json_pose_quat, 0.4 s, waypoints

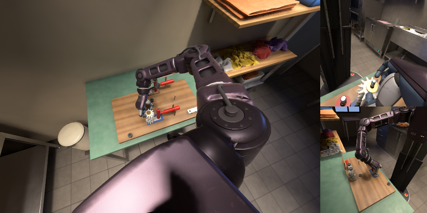R 348 -165 137, -44 -11 -89, -25 97 0, 23, tips 14 15 91, 14 63 91, 5 37 59, -8 35 52, -18 33 47. Base. Head -39 62. Camera 101 -44 710, 37 -30 -88, -64 -77 0
{"arm": {"position": [0.348, -0.165, 0.137], "rotation": [0.233, 0.124, -0.964, 0.028], "gripper": 0.023, "thumb": [0.014, 0.015, 0.091], "index": [0.014, 0.063, 0.091], "middle": [0.005, 0.037, 0.059], "ring": [-0.008, 0.035, 0.052], "little": [-0.018, 0.033, 0.047]}, "base": [0.000, 0.000, 0.000], "head": [-0.688, 1.075]}

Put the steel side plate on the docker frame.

{"arm": {"position": [0.348, -0.165, 0.142], "rotation": [0.233, 0.122, -0.964, 0.027], "thumb": [0.013, 0.015, 0.091], "index": [0.014, 0.064, 0.091], "middle": [0.005, 0.037, 0.062], "ring": [-0.008, 0.035, 0.055], "little": [-0.018, 0.032, 0.050]}, "base": [0.000, 0.000, 0.001]}
